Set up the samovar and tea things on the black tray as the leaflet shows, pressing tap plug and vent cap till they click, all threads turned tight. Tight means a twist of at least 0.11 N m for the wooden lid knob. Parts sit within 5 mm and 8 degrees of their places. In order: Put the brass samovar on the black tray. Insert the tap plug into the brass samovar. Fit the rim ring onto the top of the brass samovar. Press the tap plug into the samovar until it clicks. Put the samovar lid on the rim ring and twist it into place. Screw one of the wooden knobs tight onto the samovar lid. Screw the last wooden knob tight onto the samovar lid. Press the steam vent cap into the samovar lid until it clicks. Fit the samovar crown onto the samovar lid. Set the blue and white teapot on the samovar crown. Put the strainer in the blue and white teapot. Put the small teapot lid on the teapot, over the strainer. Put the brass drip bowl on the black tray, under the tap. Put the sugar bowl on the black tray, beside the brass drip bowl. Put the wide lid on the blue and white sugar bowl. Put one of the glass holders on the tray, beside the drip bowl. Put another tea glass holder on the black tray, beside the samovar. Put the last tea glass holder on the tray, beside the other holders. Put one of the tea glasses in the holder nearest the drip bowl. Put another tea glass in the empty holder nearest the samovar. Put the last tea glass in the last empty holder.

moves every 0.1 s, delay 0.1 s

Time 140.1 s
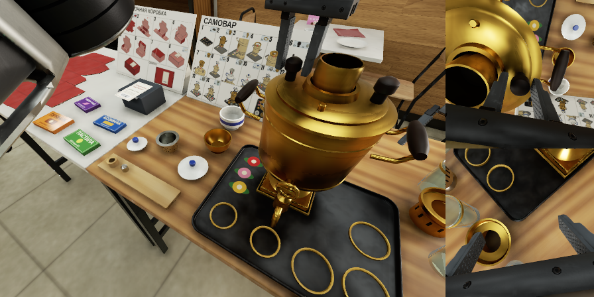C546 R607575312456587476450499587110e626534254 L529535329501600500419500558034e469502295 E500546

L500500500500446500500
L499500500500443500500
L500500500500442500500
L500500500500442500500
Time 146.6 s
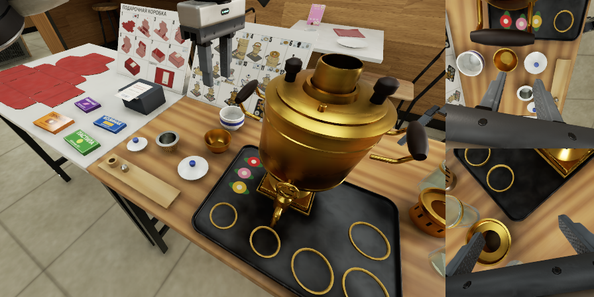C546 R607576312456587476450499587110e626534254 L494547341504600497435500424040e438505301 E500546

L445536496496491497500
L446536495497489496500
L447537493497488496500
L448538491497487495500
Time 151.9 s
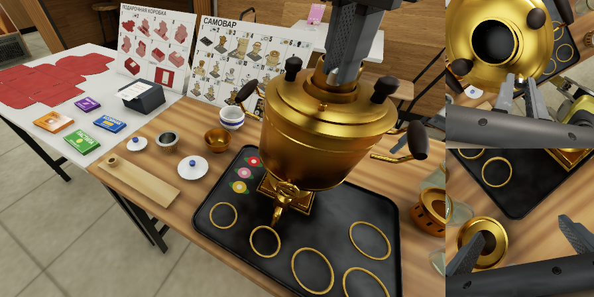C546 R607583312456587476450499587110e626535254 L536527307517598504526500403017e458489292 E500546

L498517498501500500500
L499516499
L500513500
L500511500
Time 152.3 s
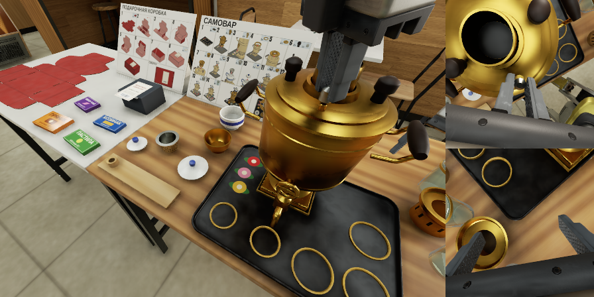C546 R607583312456587476450499587110e626535254 L536533306517598505526500403017e456492294 E500546

L500509500
L500508500
L500508500
L500509500
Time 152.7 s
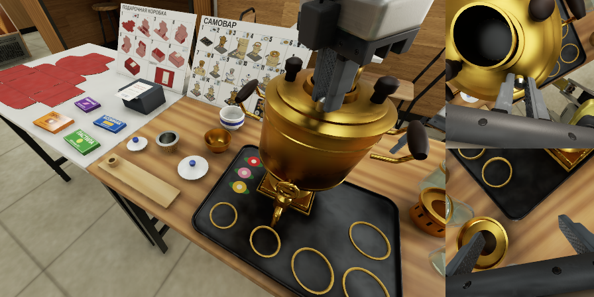C546 R607583312457587476450499587110e626535254 L536537306517598505526501404017e455493295 E500546

L500509500
hold
hold
hold
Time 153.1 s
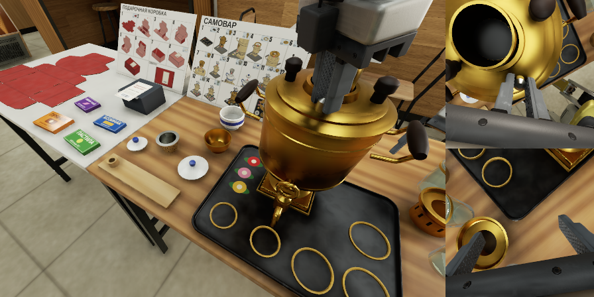C546 R607583312457587476450499587110e626535254 L536537306518598506527501404017e455493295 E500546

L500500501500500500500
hold
hold
hold
L500500500500500500515
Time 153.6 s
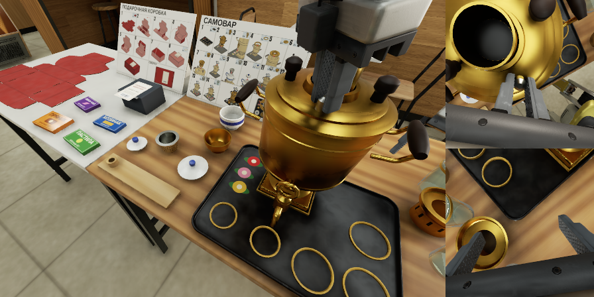C546 R607583312456587476450499587110e626535254 L536537306518598505527501404017e455493295 E500546

hold
hold
hold
hold
R508500494499500501500 L496497500500502500500
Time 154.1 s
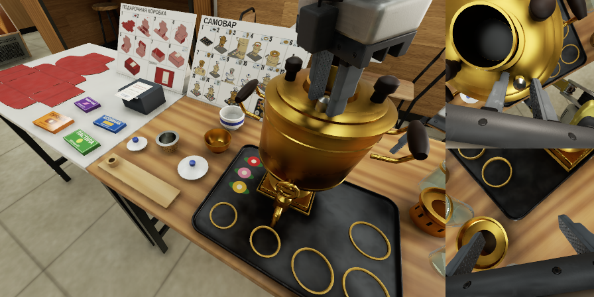C546 R607583312456587476450499587110e626535254 L536537306518598505527501404032e455493295 E500546

R518499485498499502500 L491492501500504500500
R527497476 L482490504500504498500
R533495470499499501500 L474492507500504497500
R528498472500500499500 L462498511501503496500
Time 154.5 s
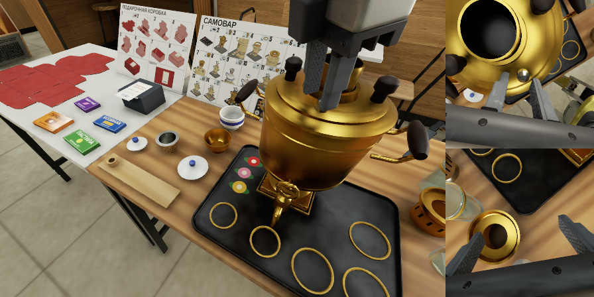C546 R613582307455585474450500586110e627534250 L532535307519598505522500403032e450493295 E500546

R517503480501501498500 L451503514501502496500
R507505489501501498500 L443508517500501496500
L441512518500501496540
L441516518500501496540
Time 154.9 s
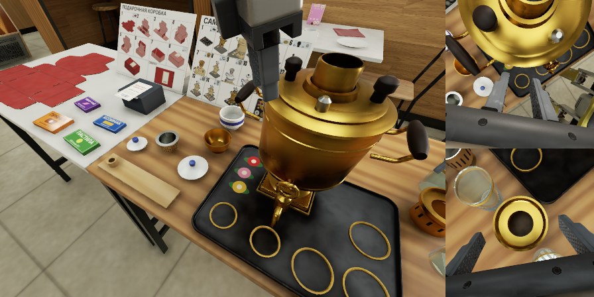C546 R622582298456586475450500587110e629531241 L512535313525597505519500402032e429497296 E500546

L441517518500500497540
L441518518501500497520e450520480
L442519518501500497500
L442520517500501497500
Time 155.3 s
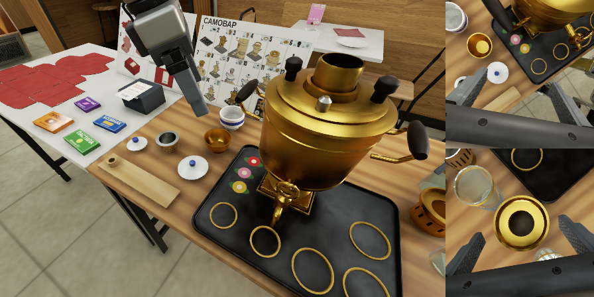C546 R622583297456586475450500587110e629531241 L487542320531595506519500402092e405507290 E500546

L442521517500501498500
L441521516500501498500
L441522515500501498500
L441523513501501497500
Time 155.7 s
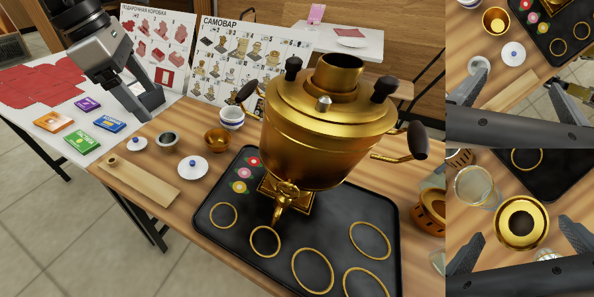C546 R622583298456586475450500587110e629531241 L462551328535593506517500401092e389517279 E500546

L442524512501502497500
L442524510500502498500e484511477
L442524508500502498500e487508479
L442524507501503497500
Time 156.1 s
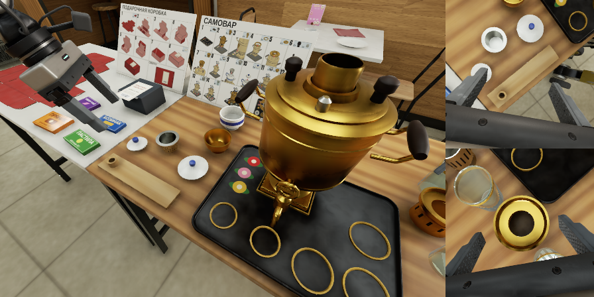C546 R622583298456586475450500587110e629531241 L437561333539592505515499401092e380524268 E500546

L442526507501503497500
L442526507500503498500
L442526506500504497500
L443527506500505497500
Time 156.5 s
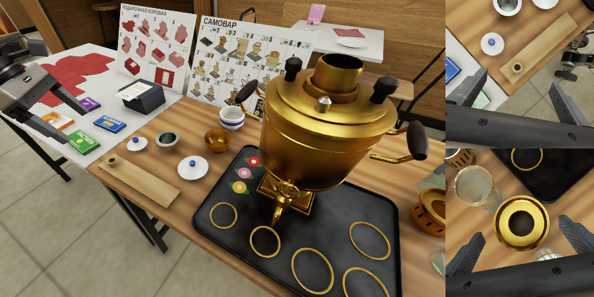C546 R622583298456586475450500587110e629531241 L412572336544590504511499401092e377528262 E500546

L445528508500505497500
L454524508500505498500
L465518507501504499500
L480510504501503500500
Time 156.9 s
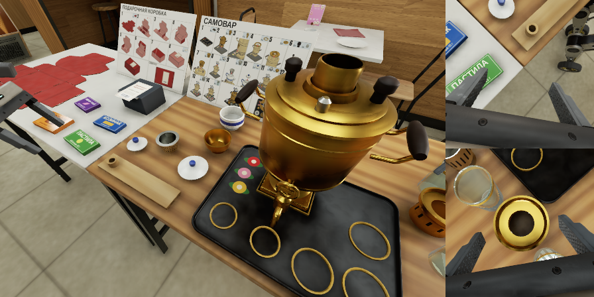C546 R622583298456586475450500587110e629531241 L389583338549587501504499400092e380532268 E500546

L493504502
hold
hold
hold
